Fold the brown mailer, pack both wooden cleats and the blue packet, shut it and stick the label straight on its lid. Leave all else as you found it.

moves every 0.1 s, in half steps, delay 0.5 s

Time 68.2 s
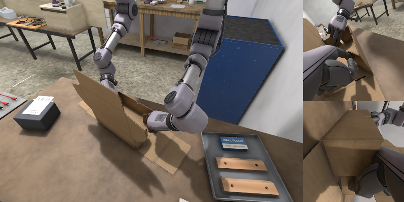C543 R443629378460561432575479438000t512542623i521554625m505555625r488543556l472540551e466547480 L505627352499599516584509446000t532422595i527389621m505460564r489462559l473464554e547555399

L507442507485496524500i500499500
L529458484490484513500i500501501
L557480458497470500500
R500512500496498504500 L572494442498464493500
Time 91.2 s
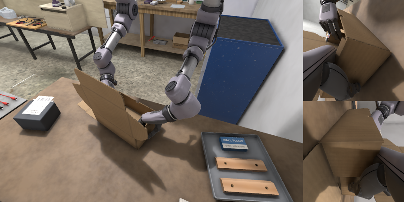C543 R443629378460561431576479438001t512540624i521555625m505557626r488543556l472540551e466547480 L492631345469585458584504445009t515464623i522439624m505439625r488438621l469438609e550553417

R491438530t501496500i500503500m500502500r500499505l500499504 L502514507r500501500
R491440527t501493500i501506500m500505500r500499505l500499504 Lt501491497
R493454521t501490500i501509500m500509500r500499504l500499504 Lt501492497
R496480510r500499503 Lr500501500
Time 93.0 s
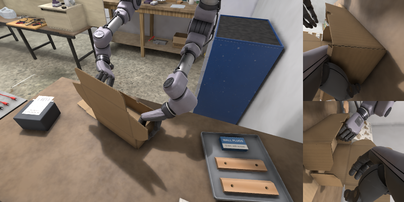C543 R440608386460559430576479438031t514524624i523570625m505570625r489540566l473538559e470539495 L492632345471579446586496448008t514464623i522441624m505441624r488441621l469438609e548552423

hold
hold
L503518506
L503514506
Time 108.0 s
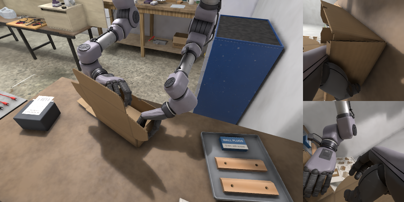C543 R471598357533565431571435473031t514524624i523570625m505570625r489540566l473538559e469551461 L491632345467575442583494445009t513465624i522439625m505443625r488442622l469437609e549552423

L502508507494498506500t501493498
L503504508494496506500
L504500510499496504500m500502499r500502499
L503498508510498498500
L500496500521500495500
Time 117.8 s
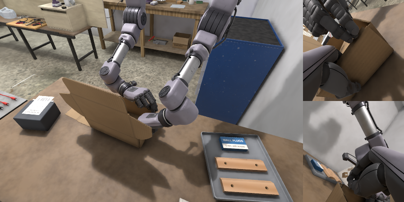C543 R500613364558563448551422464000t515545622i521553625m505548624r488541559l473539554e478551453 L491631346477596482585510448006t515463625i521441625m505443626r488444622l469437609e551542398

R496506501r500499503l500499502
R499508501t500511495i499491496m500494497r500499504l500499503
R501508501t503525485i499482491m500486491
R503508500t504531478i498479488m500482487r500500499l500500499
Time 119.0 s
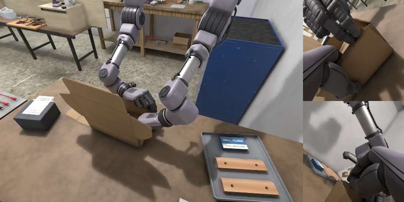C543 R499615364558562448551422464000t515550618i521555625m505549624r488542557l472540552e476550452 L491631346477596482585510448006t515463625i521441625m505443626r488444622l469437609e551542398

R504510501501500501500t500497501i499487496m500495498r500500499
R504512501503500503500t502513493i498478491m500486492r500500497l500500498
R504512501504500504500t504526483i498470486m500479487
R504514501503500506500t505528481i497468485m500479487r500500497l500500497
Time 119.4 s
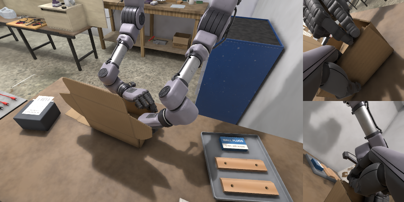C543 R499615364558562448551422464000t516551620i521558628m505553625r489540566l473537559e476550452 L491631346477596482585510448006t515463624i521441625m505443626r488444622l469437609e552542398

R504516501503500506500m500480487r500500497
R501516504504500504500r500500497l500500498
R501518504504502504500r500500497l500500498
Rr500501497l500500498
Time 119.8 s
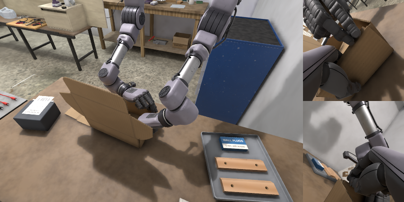C543 R499615364558563449552423464000t516552619i521557627m505551625r489540564l473537558e476550452 L491631346477596482585510448006t515463624i521441625m505444626r488444622l469437609e552542398

R500516506r500501497l500501498
R500516506504500501500l500501498
Rr500501498l500501498
Rl500501498
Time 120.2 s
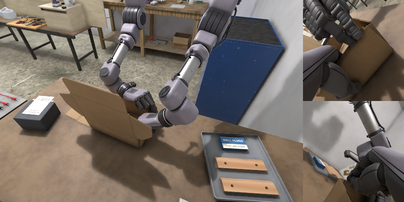C543 R499615364556565449554424463000t515552619i521556627m505550624r489540561l473537556e477550452 L491631346477596482585510448006t515463624i521441625m505443626r488444622l469437609e551542398

Rr500501499
Rr500501499l500501499
Rl500501499
R499512507
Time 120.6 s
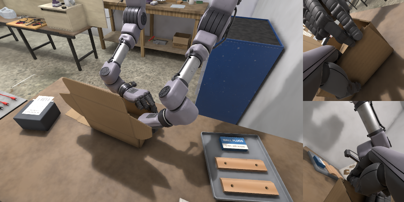C543 R499615364556566449554425462000t515553619i521556627m505550624r488541557l473538553e478550453 L491631346477596482585510448006t515463624i521441625m505443626r488444622l469437609e551542398

R499506507
R499500507
R497494506
R496492504
R494492506
R494494503t505526484i498472487m500484490
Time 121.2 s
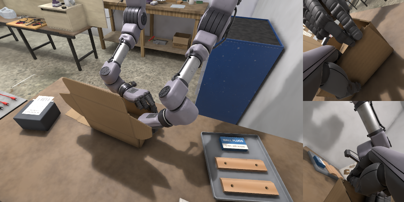C543 R499615364556566449554425462000t515552619i521556627m505550624r488543555l472540551e478551453 L491631346477596482585510448006t515463624i522441625m505443626r488443622l469437609e551542398

R496502501i498474487r500500501
R499506499t505527482i498473486l500500501
R500508500t506528481m500484489 Lt499494498i500501500
R500510500t504522486i498475489m500487491r500501498l500501499
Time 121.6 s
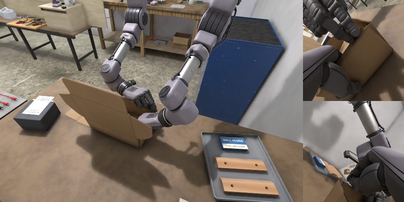C543 R498614365555567450555426461000t515552620i521555627m505548623r488543555l472540551e479551455 L491631346477596482585510448006t515463624i522441625m505443626r488444622l469437609e551542399

R500512503t502514491i498480492m500490494l500501498
R500514503t501506496i499484495m500493497r500501498
R500518503t500498499i499489496m500497499r500501498l500501498
R500518503t499491502i499494498m500501501l500501499
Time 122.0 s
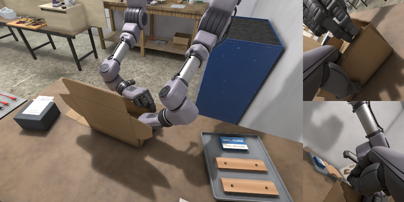C543 R498614365555567450555426461000t515551620i521555627m505548624r488543556l472540551e479551456 L491631346477596482585510448006t515463624i522441625m505443626r488444622l469437609e552542398

R501518501r500499502l500499502
Rt499495502i499492498m500498500r500498505l501498505
Rr500498506l501497505
Rt499495503i499491497r500498505l500498504
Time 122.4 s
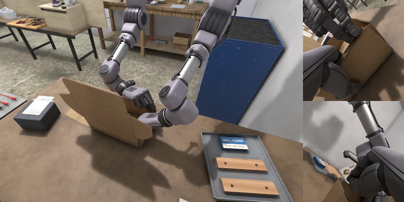C543 R498614365556566449554425462000t515550620i521555627m505549624r488544554l472541549e478551455 L491631346477596482585510448006t514463624i522441625m505443626r488444622l469437609e552542398

Rt499496503r500499504l500499503
Ri499490497
Rl500500502
Rm500496499r500500501
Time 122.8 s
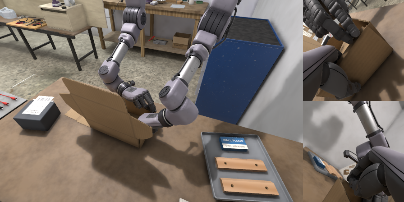C543 R498615365556566449554425462000t516549618i521556627m505551624r488542557l472540552e477551454 L491631346477596482585510448006t514463624i522441625m505443626r488444622l469437609e552542398

R501518501t500496503i499488496
R501520501
R501522501
R504524501
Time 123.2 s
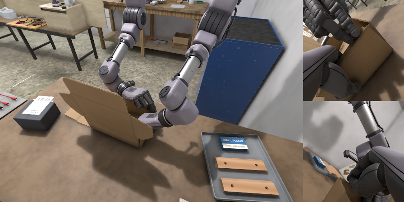C543 R498615365556566449554425462000t516550619i521556627m505552625r489541562l473538556e477551454 L491631346477596482585510448006t514463624i522441625m505443626r488444622l469437609e552542398

R504526501
hold
R501526501 Lt501493498r500501500
Lt501492498m500504498
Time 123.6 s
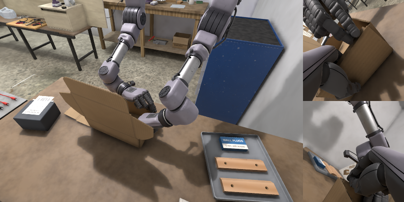C543 R498615365556565449554425463000t516552619i521557627m505553625r489541563l473538557e477551454 L491631346477596482585510448006t514463624i522441625m505443626r488444622l469437609e552542398

Li500502500
hold
Lr500501500
Li500501499
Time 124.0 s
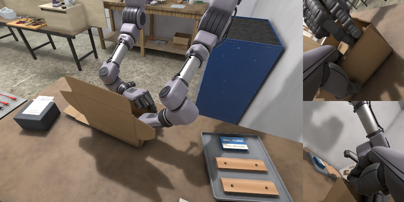C543 R498615365556565449554424463000t516553619i521558628m505554625r489541563l473538557e477550453 L492631346477596482585510448006t514463624i521441625m505444626r488444622l469437609e552542398

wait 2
R499524504
R497524506
R497524509 Lt500493498r500502499
R499524507 Lt500494498
R499524507
R500524508 Lt500493498r500501500
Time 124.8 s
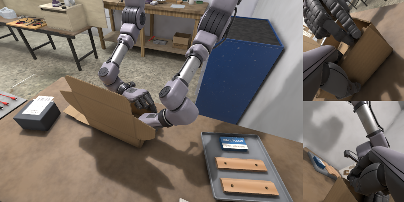C543 R498616365557565449554424463000t516553619i521558628m505555625r489541563l473538557e476550452 L491631346477596482585510448006t515464625i521441625m505444625r489445622l469437609e552542398

R500528508 Lt500492498
R500530508 Lt500492497r500502499
R500532511 Lt500494498
R500534511 Li500501500
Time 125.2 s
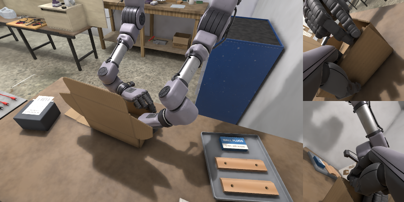C543 R497616365556565449554424463000t516553619i521558628m505555625r489541563l473538557e476550453 L491631346477596482585510448006t515464624i521441625m505444625r489445622l469437609e551542398

hold
Lt500493498
Lt500492498
hold
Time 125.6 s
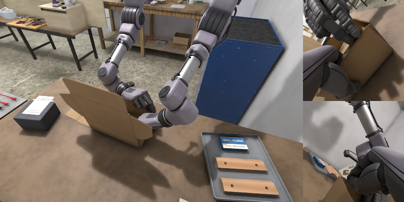C543 R497616365557564448554424464000t516554619i521559628m505556626r489541563l473538557e476550453 L491631346477596482585510448006t514463624i521441625m505443626r488444622l469437609e551542398

Lm500505498
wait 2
R503526508 Lt501487495i500505498m500507496r500503499
R504520507 Lt502480492i499509497m500509496r500504498
R506516506 Lt502478491i499510497
R506512506 Li499509497m500509496
R507508504 Lm500509495
R507504504
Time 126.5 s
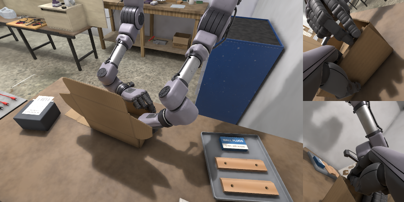C543 R497616365557564448553424464000t516555618i521560628m505557626r489541563l473538557e475550452 L491631345477596482585510448006t515463624i522441625m505443626r488444622l469437609e551542398

R509502503l500500499
R507498501
Rr500500499
Rt500498502i499491497m500496498
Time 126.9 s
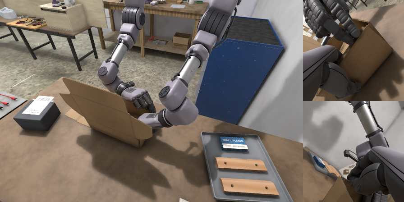C543 R497616365556565449554425463000t516553619i521558628m505555626r489541563l473538557e476551454 L491631345477596482585510448004t514462624i521442625m505444626r488444622l469437609e551542398

Rt501499501i499491497m500496498
Rt501500500i499490496m500495497r500500499l500500499
Rt501501500i499489496
Rt501502500i499488496m500494497r500501498
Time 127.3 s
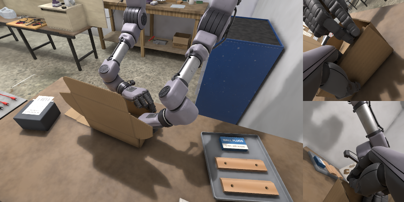C543 R498614365555566450555426462000t515549621i521556627m505551625r489541563l473538556e478551455 L491631346477596482585510448004t514462624i521442625m505444625r488445621l469437609e551542398

Rt500498501i499489497m500496498
Rt500497501m500497498r500501500
Ri499490497r500499501
Rt501499501m500496498
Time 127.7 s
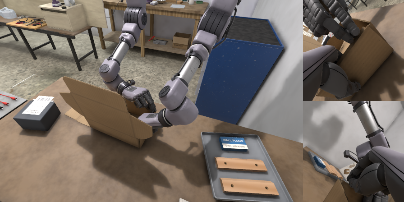C543 R498614365555567450555426461000t515549621i521555627m505551625r489541562l473538556e478551455 L491631346477596482585510448004t514462624i521442625m505444625r488445621l469437609e551542398

Rt501500500i499490496 Lt502480492i499507498r500503499
R501508501503500503500t501501500m500495497r500500499l500501499 Lt502484494i500505498m500507496
R500512503504500507500t501502500i499489496r500501498l500501498 Lt502486495i500503499m500507497r500502499
R501516504t500499501m500496498r500501498 Lt501488496m500506497
R500518506504500504500t500496502i499489497m500496498 Lt501491497i500502499
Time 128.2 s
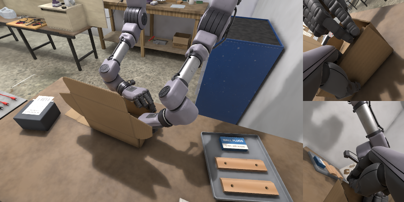C543 R498614365555567450555426461000t515549621i521555627m505551625r488541561l473538555e478551455 L491631346477596482585510448004t514462624i521442625m505444625r488445621l469437609e551542398

R499520507 Lr500502499
R499522507504500504500 Lt501492497i500501499
R499526507
R499528510504500504500 Li500502500
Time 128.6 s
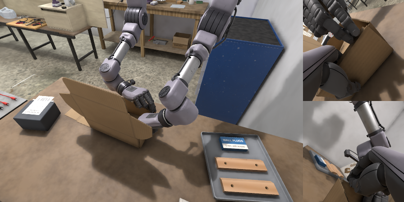C543 R497615365554569451556427461000t515551620i521556627m505552625r488541559l473539554e479551456 L491631346477596482585510448005t515462624i521442625m505444625r488444622l469437609e551542398

R497530511r500500499 Lt501492498r500501499
R497534511506500506500
R497536511l500500499
R497536511
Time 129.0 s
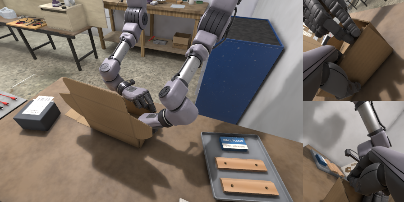C543 R497615365553569451557428460000t516552620i521557628m505553626r488542559l473539553e479551456 L491631346477596482585510448006t515463624i522441625m505444625r488444622l469437609e551542398

R496538513507502507500
R496540513
R496542513
R493544513510500507500
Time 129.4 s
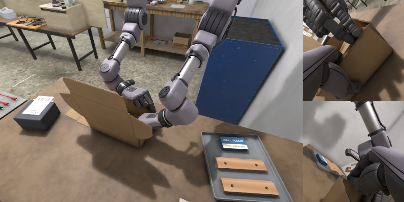C543 R497616365553569451558428461000t515553619i521558628m505555626r488542558l473539553e479551456 L491631345477596482585510448006t515463624i521441625m505443626r488444621l469437609e551542398

hold
hold
Lt500493498i500502499m500506497r500501500
hold
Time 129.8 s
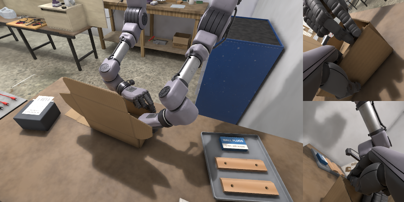C543 R497616366553569451558428461000t515554619i521559628m505557626r488542558l472539552e479551456 L491631345477596482585510448005t515463624i521441625m505443626r488443621l469437609e551542398

hold
Lt500494499m500505498
Lt500495499i500501500
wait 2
R502532510 Lt500494498i500503499
R503524508507500504500l500500501
R506516506506500503500r500500501 Lt500493497m500506497
R507508504
R509500503504500501500
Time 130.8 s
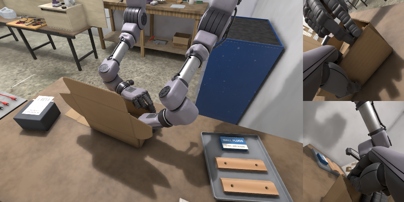C543 R496616366553570451558429461000t515555618i522560628m505560627r488542558l472539552e478551455 L491631345477596482585510448006t515463625i522440625m505443626r488443622l469437609e551542398

R506494503 Lt501493498
R500480506500498500500i499491497
R495468511t501500501i499491497
R488458513500500500500t501502500i499492497m500495498r500501499l500500499
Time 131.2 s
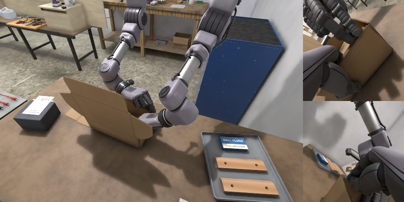C543 R496616366553570452558429460000t515553619i521559628m505557627r488542558l473539553e479552456 L491631345477596482585510448006t515463624i522441625m505443626r488443622l469437609e551542398

R482460516503502500500t502503499i500495498r500501498
R455464518511510505500t501500500m500498498r500500501l500500501
R430470521519516512500t501497501i500498499m500501499r500499505l500499504
R414474526523520514500t501492502i500503499m500506499r500498507l501498506 L500500500500502500500
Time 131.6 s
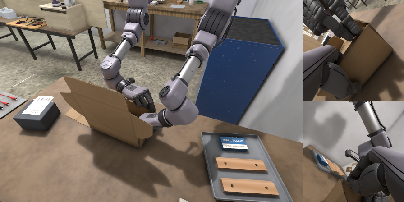C543 R497613366553571453558429460000t514547622i521554627m505551625r488542559l473539553e481552458 L491631346477596482585510448006t515463624i522441625m505443626r488443622l469437609e551542399

R414480529524522515500t500494502i500504501m500503500r500498506l500499505 L500500500500506500500
R413486530527522515500t500492501i501507500m500505500 L500500500500506500500
R417492531527520515500t500497500i500501499m500502500 L500502500500506500500
R416500536526520516500t500495500i500503498m500504500 L500502500500506500500
